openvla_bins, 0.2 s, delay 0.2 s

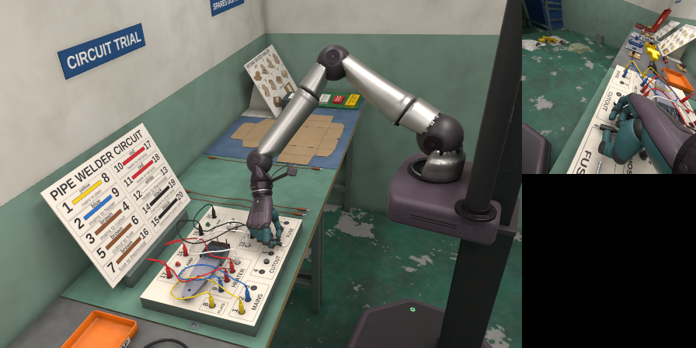R 45 194 1179, 38 86 35, -37 49 -79, 10, tips 18 29 106, 18 65 108, 6 43 75, -10 40 66, -22 39 59. Base. Camera 1591, -7 -86 -50

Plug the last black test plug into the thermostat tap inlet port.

128 128 128 128 128 128 26 128 128 128 128 128 128 128 128 128 128 128 128 128 128 128 128 128 128
